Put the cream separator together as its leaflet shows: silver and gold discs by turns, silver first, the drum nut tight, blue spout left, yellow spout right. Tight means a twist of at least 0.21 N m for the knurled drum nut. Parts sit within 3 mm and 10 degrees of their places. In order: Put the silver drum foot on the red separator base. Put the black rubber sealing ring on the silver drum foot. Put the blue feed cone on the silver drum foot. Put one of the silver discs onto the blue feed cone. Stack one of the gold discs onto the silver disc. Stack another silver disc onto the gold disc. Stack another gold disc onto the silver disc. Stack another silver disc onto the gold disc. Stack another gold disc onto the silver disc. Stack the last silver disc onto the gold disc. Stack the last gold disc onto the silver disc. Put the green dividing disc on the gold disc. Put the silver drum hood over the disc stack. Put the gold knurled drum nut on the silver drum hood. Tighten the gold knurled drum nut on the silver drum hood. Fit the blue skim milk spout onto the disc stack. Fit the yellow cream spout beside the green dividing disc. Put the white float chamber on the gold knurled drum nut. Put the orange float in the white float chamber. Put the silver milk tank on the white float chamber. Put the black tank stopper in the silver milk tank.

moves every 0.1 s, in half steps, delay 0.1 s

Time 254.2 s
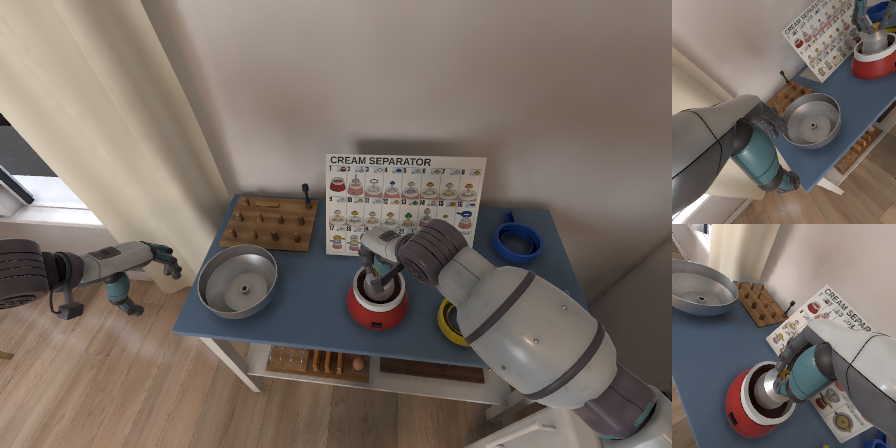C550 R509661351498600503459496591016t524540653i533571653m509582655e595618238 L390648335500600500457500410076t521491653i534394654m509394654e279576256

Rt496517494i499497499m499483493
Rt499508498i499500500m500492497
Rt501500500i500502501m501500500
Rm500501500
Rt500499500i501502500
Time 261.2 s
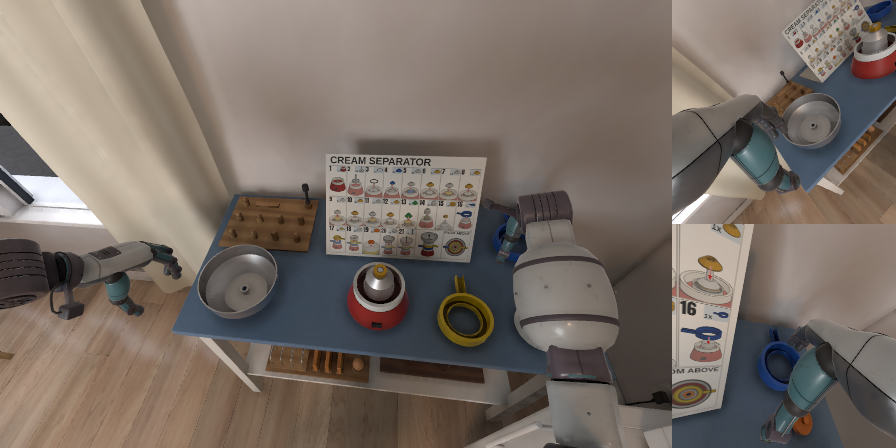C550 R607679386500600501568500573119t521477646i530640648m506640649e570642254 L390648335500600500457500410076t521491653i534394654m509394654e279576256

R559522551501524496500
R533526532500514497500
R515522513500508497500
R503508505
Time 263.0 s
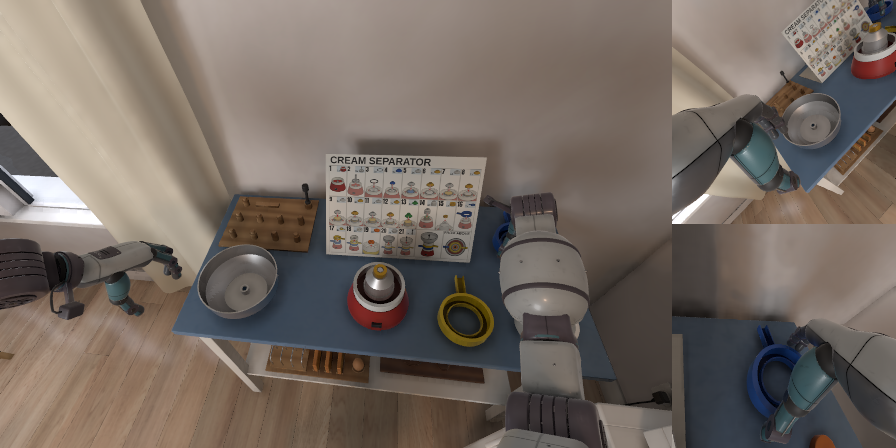C550 R616694395501600501577498563119t521477646i530640648m506640649e564642266 L390648335500600500457500410076t521491653i534394654m509394654e279576256

hold
hold
Rt500503502i500496502m500497502
Rt500505503i500494503m500495503
Ri500495503m500495503
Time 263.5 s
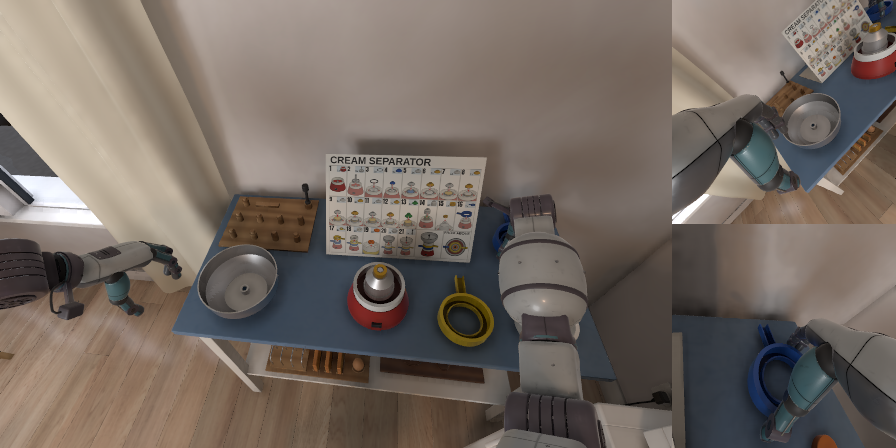C550 R616695395502600501577498563119t521479648i530636650m506637651e564642266 L390648335500600500457500410076t521491653i534394654m509394654e279576256

Rt500504503i500496503m500495503
Rt500503502i500496503m500495503
Rt500505502i500493503m500495502
Rt500501500i500498501m500495501
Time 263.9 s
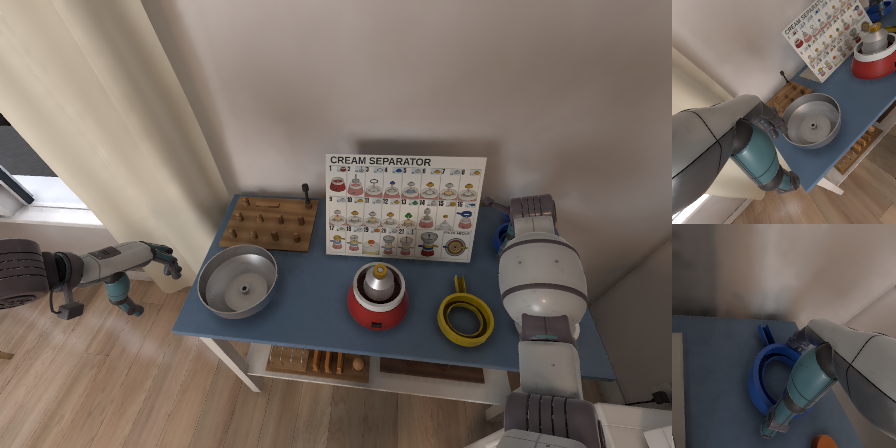C550 R616694395502600501577498563119t521482650i530633652m506631654e564642266 L390648335500600500457500410076t521491653i534394654m509394654e279576256

R500502500m500495500
Rm500495500
Rt500503501i500496501m500499500
Rt500513504i500490504m500497501
Rt500523505i500485504m500494501
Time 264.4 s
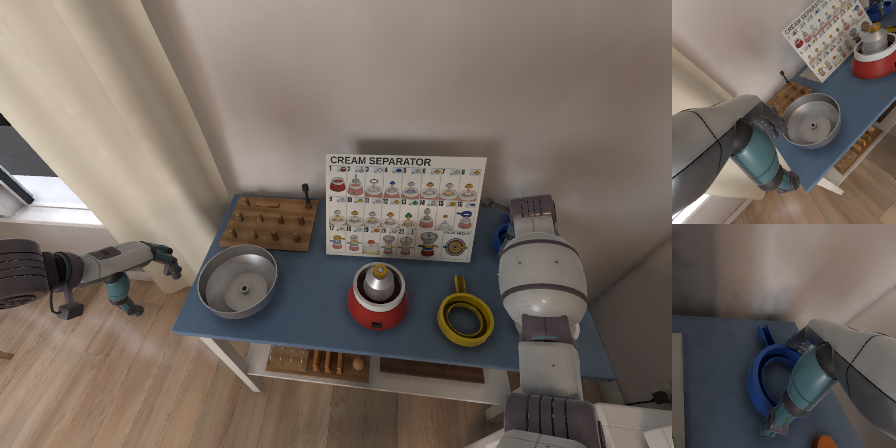C550 R616694395502600501577498563119t521482650i530630653m506627655e564642265 L390648335500600500457500410076t521491653i534394654m509394654e279576256

Rt501520505i500489503m500495501
Ri499490503m500494500
Rt501518504i499489503
Rt500519504i499488504m500492501
hold
Rt500521504i499486504
hold
R502494501t500522505i499483505m500490501
R502480501
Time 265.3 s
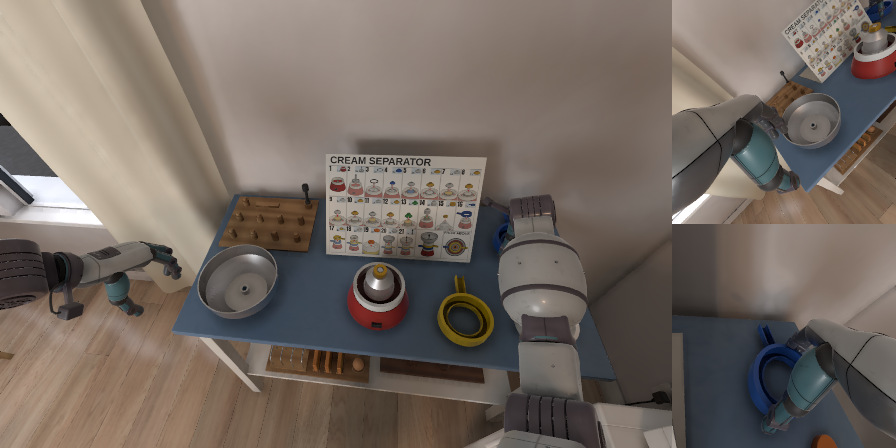C550 R616694395502600501577498563119t522485651i530632653m506628655e564642265 L390648335500600500457500410076t521491653i534394654m509394654e279576256

R502452501t500524505i499482505
R500424500t501528505
R500404500t501530505m501492500
R500396500
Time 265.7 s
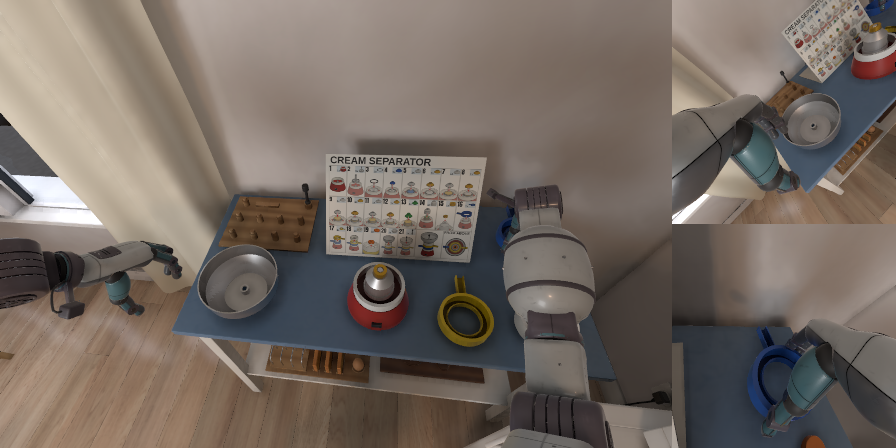C550 R616682395502600501577498563119t521483650i530630654m505626655e567639265 L390648335500600500457500410076t521491653i534394654m509394654e279576256

R500394500e526468510
R499394502e526466512
R497392500t500526505i499481505m501489501
R493394496
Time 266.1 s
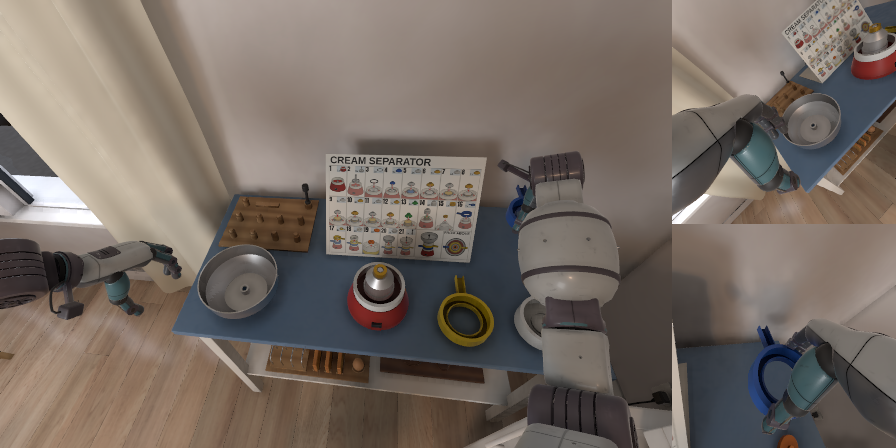C550 R616660395502600501577498563119t521485651i530632653m505628655e572633267 L390648335500600500457500410076t521491653i534394654m509394654e279576256

R488394489
R479394484
R470410477499494502500
R464430471499484502500
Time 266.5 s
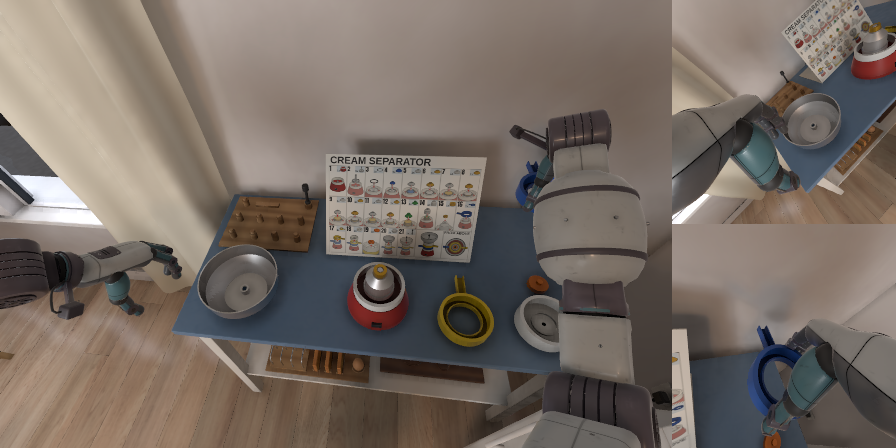C550 R612638392502600502577498564119t521484651i530630653m506627655e576629269 L390648335500600499457500410076t521491653i534394654m509394654e279575256

R458452466499474502500
R455472463499468502500
R449486461499464502500
R440494456499462502500
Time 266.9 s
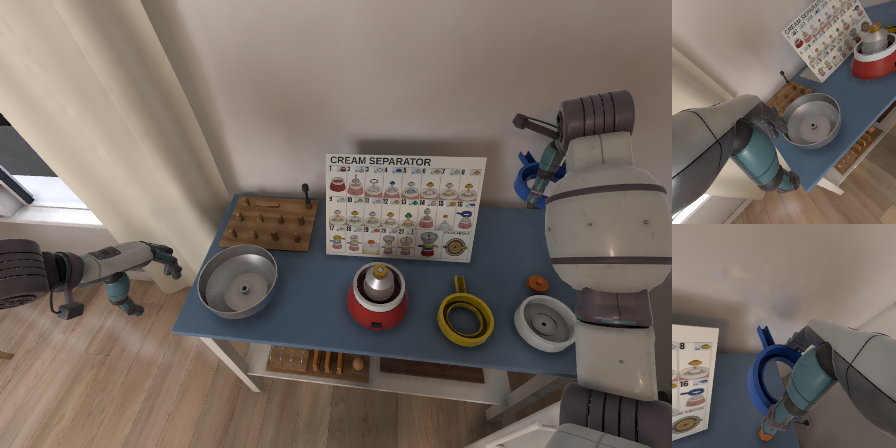C550 R603629384502600502563498578119t521484651i530630653m506627655e579630260 L390648335500600499457500410076t521491653i534394654m509394654e279576256

R430498452499462502500
R424500453499462502500
R419502453499462502500
R415500455500462503500
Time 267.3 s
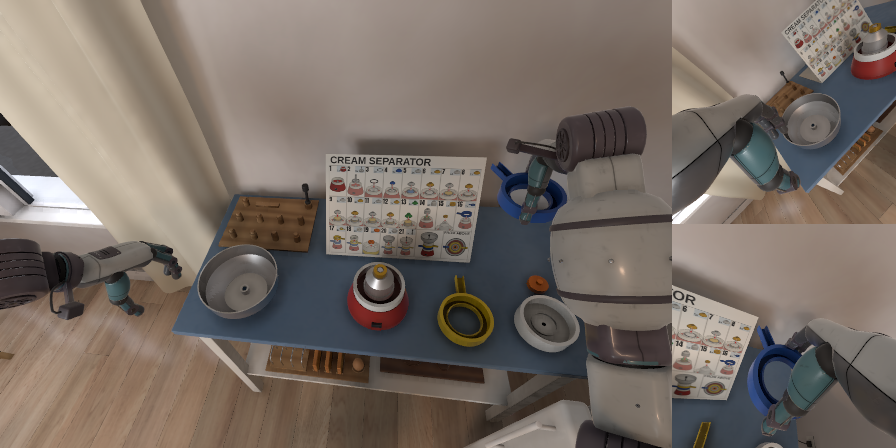C550 R588628374502600502539497592119t521484651i530630653m506627655e580634249 L390648335500600499457500410076t521491653i534394654m509394654e279576256

R408500457500462503500
R404500458499462502500
R402502460497464503500
R404502464497464503500
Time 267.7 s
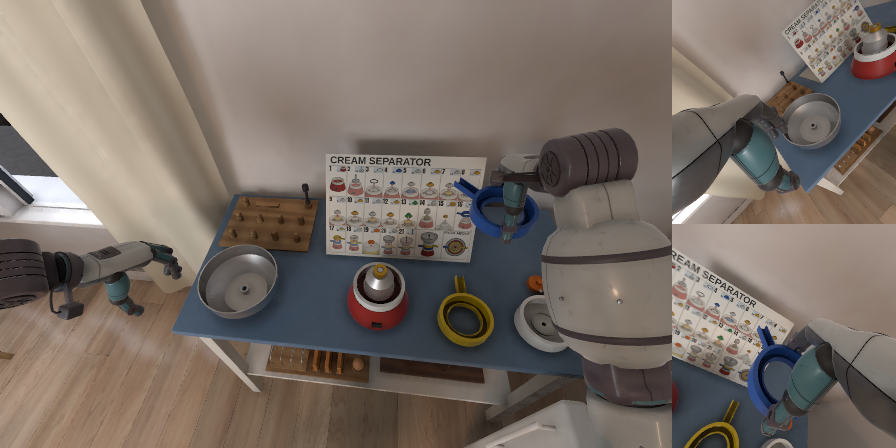C550 R569628364502600503512497599119t521484651i530630653m506627655e579637242 L390648335500600499457500410076t521491653i534394654m509394654e279576256

R403502466499464502500
R401500467499464502500
R400500469497464503500
R400500474499464504500
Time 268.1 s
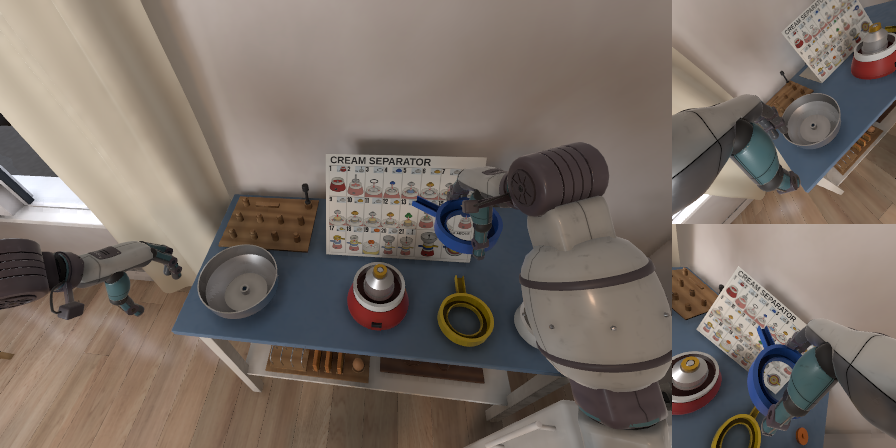C550 R548628356501600502486498599119t521484651i530630653m506627655e578639239 L390648335500600499457500410076t521491653i534394654m509394654e279576256

R404502480500462503500
R411500486499462502500
R419500493499462502500
R425504501500462503500e491502532
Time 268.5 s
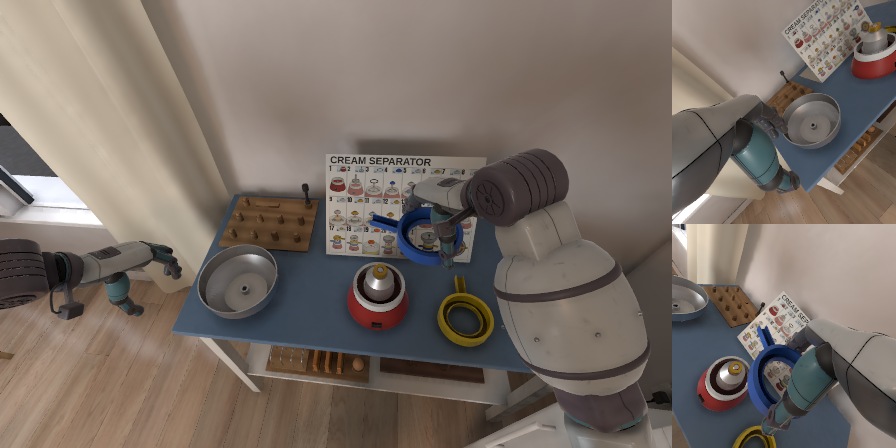C550 R531628351501600502463498593119t521484651i530630653m506627655e578639241 L390648335500600499457500410076t521491653i534394654m509394654e279576256

R429514505500464503500e484510531
R434532506500470503500
R447556507500478503500
R462584504
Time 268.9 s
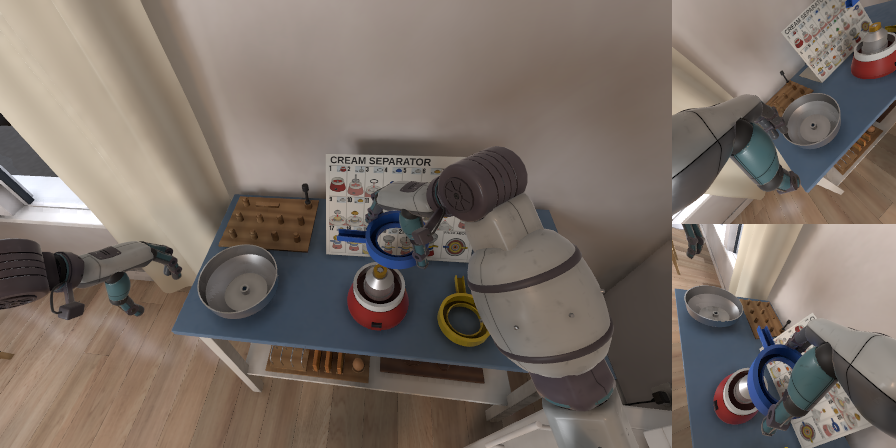C550 R514633352500600503439498579119t521484651i530630653m506627655e574641247 L390648335500600499457500410076t521491653i534394654m509394654e279576256

R480598501499498502500t501528505i498483504
R493598499e474532454
R498582499e476526458
R501560498e485518468
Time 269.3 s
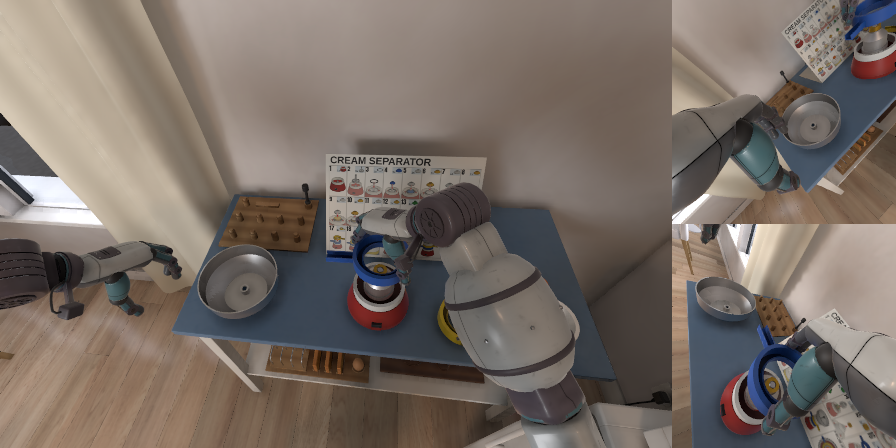C550 R510653352499600501437498577119t521485651i530630653m506627655e569647238 L390648335500600500457500410076t521491653i534394654m509394654e279576256

R500534500
R500516500
hold
hold
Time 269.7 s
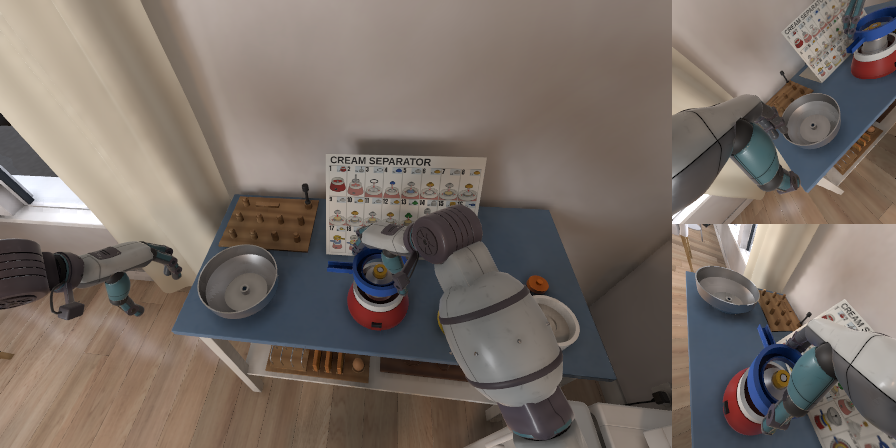C550 R510659352499600502437498577119t522485651i530630653m506627655e568648236 L390648335500600500457500410076t521491653i534394654m509394654e279576256

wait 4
R500500500
R500504500
R500514500
R501524498
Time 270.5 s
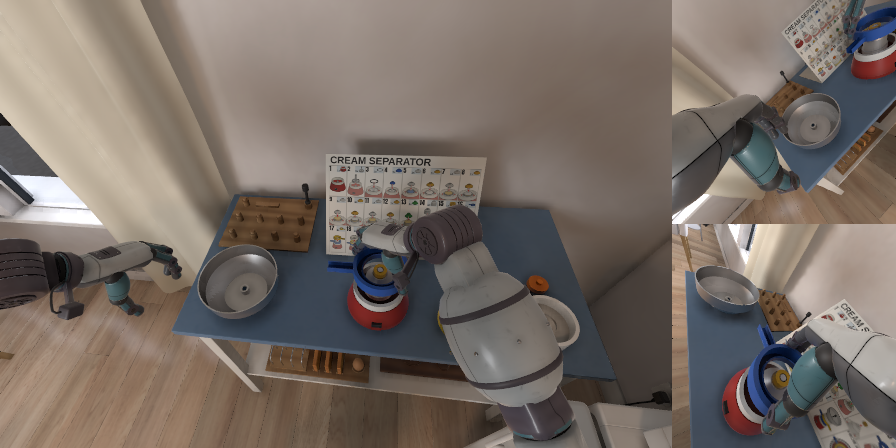C550 R510660352499600502437498577119t522485651i530630653m506627655e568648236 L390648335500600500457500410076t521491653i534394654m509394654e279576256

R501532498
R498536499501500498500
R498534499
R500526500t499527505
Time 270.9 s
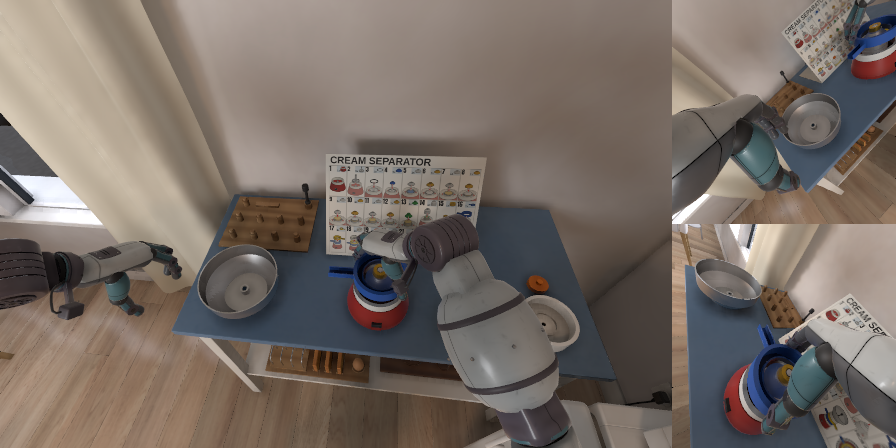C550 R510667352499600502437498577119t522485651i530630653m506627655e567650232 L390648335500600500457500410076t521491653i534394654m509394654e279576256

R500514500500500500500
R500504500
hold
hold
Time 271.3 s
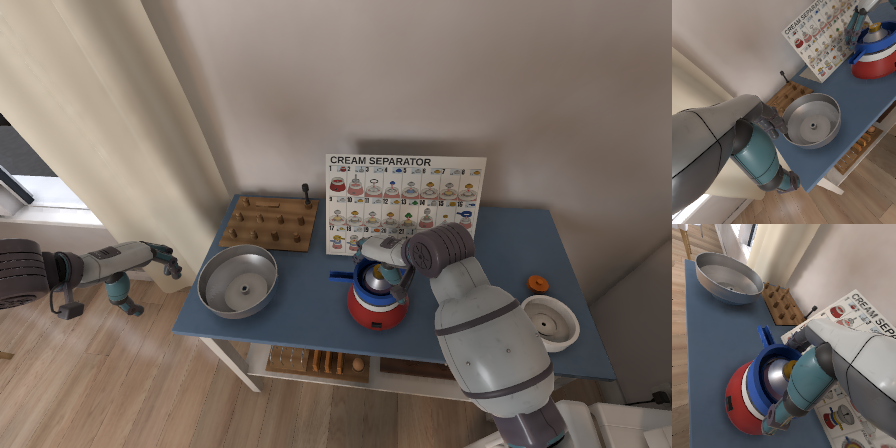C550 R510670352500600502437498577119t521484651i530630653m506627655e566650232 L390648335500600500457500410076t521491653i534394654m509394654e279576256

R500502500
R500504500
R500506500
R500508500
R500508500
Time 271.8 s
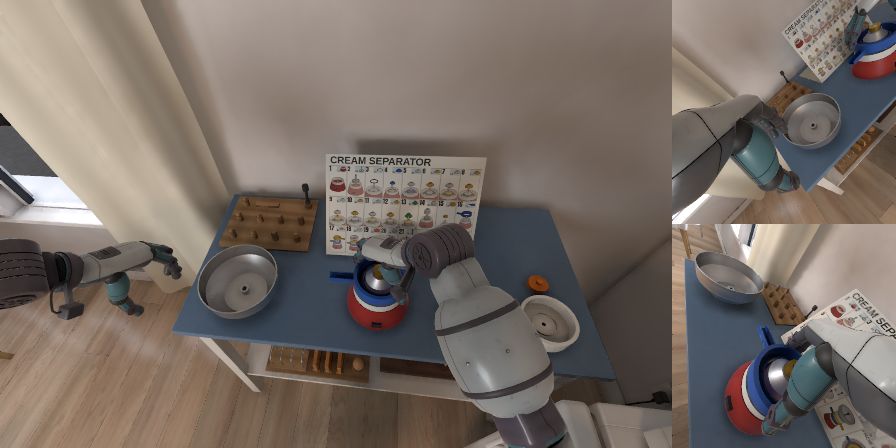C550 R510671352500600502437498577119t521484651i530630653m506627655e566650232 L390648335500600500457500410076t521491653i534394654m509394654e279576256

R500508500
R500508500
R500508500
R501508498
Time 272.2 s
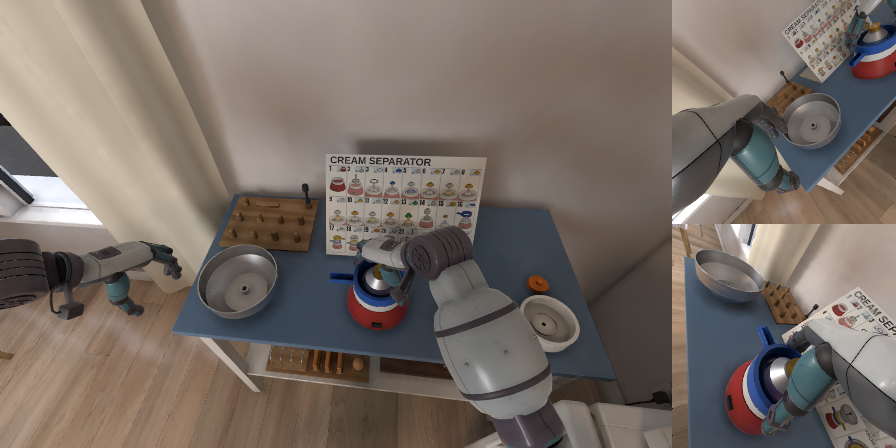C550 R510672352499600502437498577119t521484651i530630653m506627655e566651231 L390648335500600500457500410076t521491653i534394654m509394654e279576256

R500500500
hold
hold
hold
